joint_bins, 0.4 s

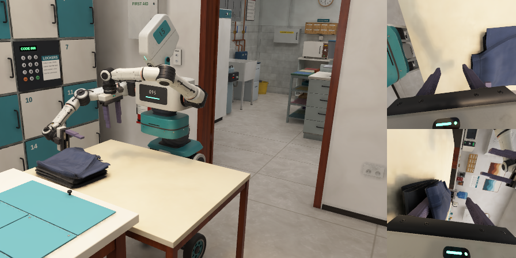R joints 80 42 -119 55 16 80 147, 534 -152 95, -3 100 -9, 0 9 100, 94. L joints 120 2 -103 80 -53 86 167, 396 -52 210, -10 -1 -99, 99 6 -10, 70. Torso joints 306. Base. Camera 1635 1294 725, -79 -54 -29, -57 82 3

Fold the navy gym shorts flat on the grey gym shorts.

129 128 129 132 128 124 128 159 128 128 128 128 128 128 128 140 128 128 128 128
